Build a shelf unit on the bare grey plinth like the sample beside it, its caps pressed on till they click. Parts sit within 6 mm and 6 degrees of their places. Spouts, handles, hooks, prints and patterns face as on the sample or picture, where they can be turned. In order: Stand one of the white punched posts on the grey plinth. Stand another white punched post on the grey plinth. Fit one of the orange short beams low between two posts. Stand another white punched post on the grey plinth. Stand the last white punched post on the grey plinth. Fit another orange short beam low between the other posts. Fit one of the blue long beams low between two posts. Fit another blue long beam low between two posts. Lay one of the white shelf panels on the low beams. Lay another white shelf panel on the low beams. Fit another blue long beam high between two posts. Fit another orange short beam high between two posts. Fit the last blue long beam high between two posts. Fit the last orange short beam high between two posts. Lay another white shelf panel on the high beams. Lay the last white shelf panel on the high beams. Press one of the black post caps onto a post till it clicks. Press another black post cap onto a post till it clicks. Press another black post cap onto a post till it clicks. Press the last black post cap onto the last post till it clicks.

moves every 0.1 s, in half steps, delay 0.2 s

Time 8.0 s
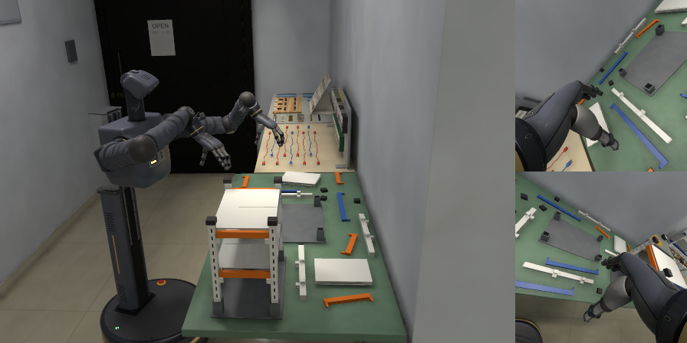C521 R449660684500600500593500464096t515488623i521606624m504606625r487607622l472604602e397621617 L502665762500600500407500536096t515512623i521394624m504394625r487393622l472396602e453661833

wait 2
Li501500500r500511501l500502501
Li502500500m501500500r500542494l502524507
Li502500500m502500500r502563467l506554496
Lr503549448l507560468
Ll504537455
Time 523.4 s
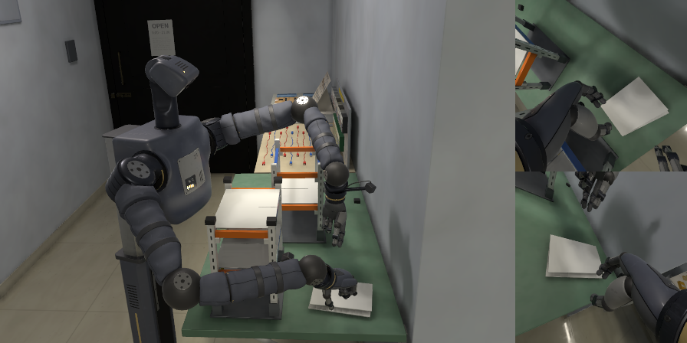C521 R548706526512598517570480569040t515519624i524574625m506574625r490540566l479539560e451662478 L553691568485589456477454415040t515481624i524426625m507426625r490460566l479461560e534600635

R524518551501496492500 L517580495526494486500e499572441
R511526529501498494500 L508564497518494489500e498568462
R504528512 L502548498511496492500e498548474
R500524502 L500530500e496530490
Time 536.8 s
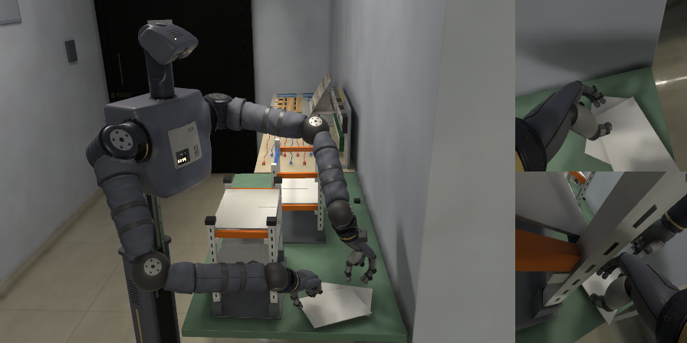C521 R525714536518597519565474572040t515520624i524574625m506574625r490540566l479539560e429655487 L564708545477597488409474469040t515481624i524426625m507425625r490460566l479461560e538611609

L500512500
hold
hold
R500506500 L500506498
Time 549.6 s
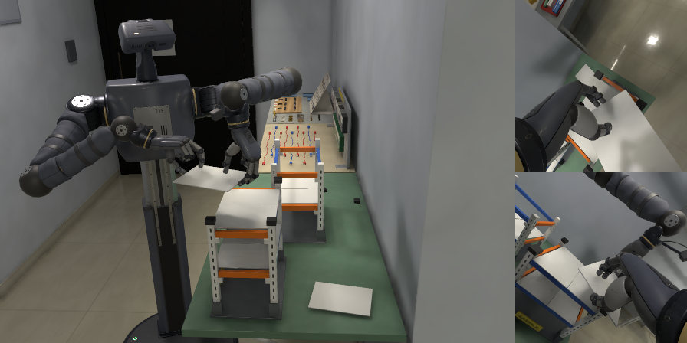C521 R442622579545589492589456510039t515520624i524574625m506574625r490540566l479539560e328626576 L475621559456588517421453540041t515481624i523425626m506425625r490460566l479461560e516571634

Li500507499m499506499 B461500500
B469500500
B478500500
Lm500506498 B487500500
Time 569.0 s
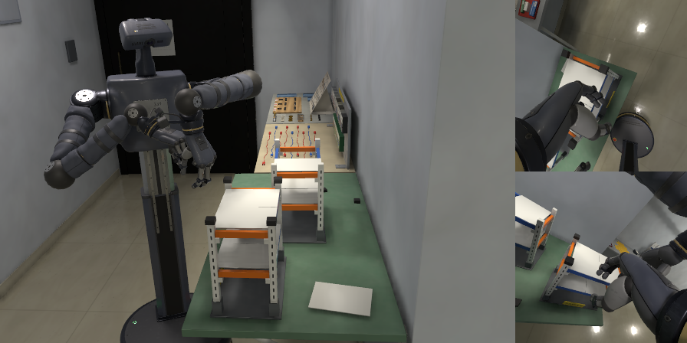C521 R435628602529596494590471467040t515519624i524574625m506574625r490540566l479539560e333633597 L442626563460586532431449551040t515481624i524426625m506426625r490460566l479461560e486573630

B512500501
B521500501
B529500501
B536500500
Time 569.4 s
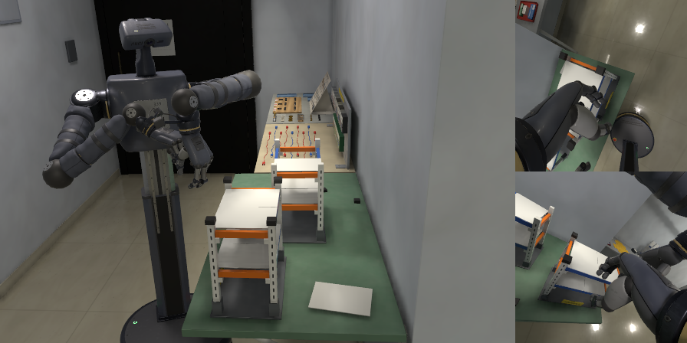C521 R435628601529596494590471467040t515519624i524574625m506574625r490540566l479539560e334633593 L442626561460586532431449552040t515481624i524426625m506426625r490460566l479461560e487573626

B544500500
B550500500
B555500500
B559500500
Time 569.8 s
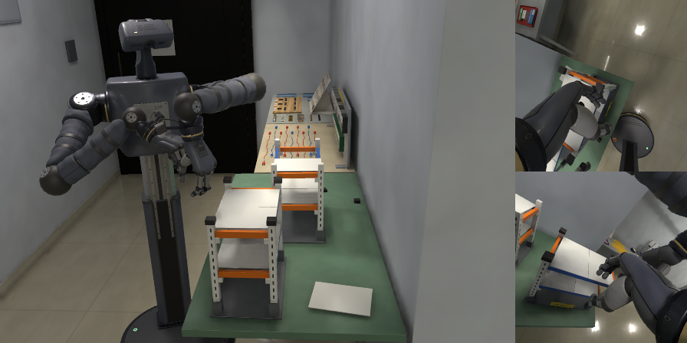C521 R440628581529596494590471467040t515519624i524574625m506574625r490540566l479539560e339633575 L447626542460586532431449551040t515481624i524426625m506426625r490460566l479461560e492573608

B563500500
B565500500
B566500500
B566500500
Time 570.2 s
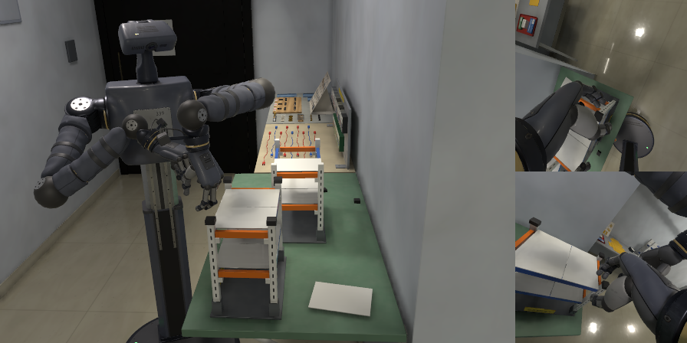C521 R447628558529596494590471467040t515519624i524574625m506574625r490540566l479539560e346633549 L453626519460586532431449551040t515481624i524426625m506426625r490460566l479461560e499573582

B565500500
B563500500
B559500500
B555500500
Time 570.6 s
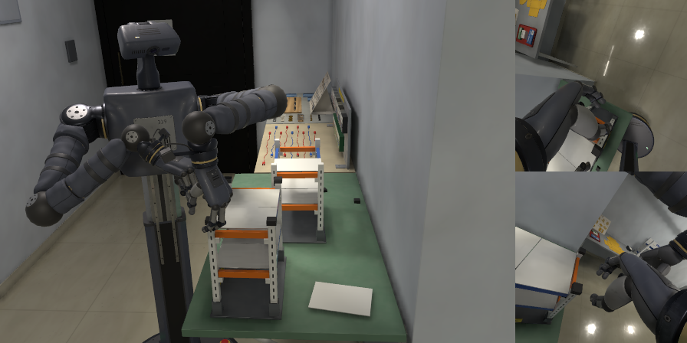C521 R454628530528596494590471466040t515519624i524574625m506574625r490540566l479539560e353633522 L461626491460586532431449551040t515481624i524426625m506426625r490460566l479461560e506573555

B549500500
B543500500
B536500500
B529500500
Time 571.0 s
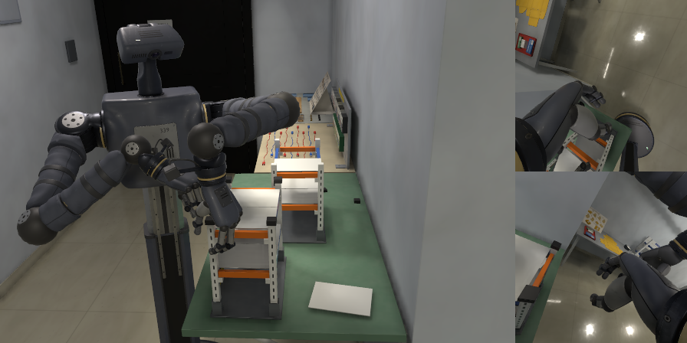C521 R461629505528596494590471466040t515519624i524574625m506574625r490540566l479539560e359633501 L467627466460586532431449551040t515481624i524426625m506426625r490460566l479461560e511573534

B521500500
B512500500
B504500501
B500500507
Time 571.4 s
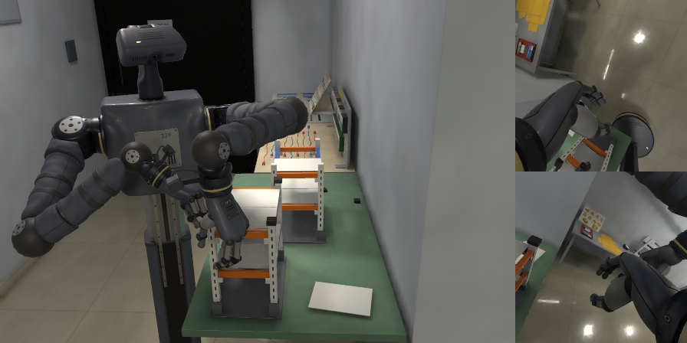C521 R463629496528596494590471466040t515519624i524574625m506574625r490540566l479539560e361633491 L470627457460586532431449551040t515481624i524426625m506426625r490460566l479461560e514573524

L499496506 B500500516
B500500528
R506502497 B500500538
L508502499 B500500547
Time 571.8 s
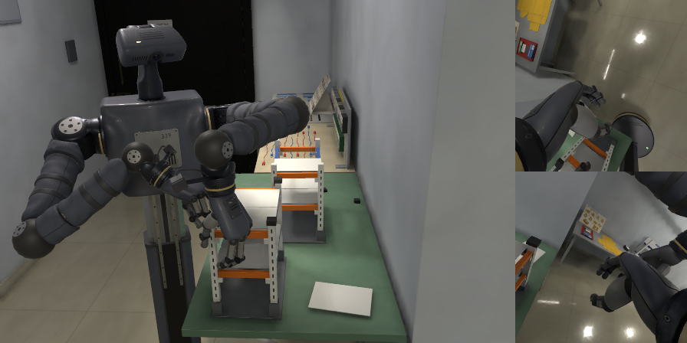C521 R467628499529596495591471471040t515519624i524574625m506574625r490540566l479539560e366633489 L475626460459586530429449548040t515481624i524426625m506426625r490460566l479461560e517573529

B500500555
B500500562
R501498506 B500500568
L500498502 B500500573
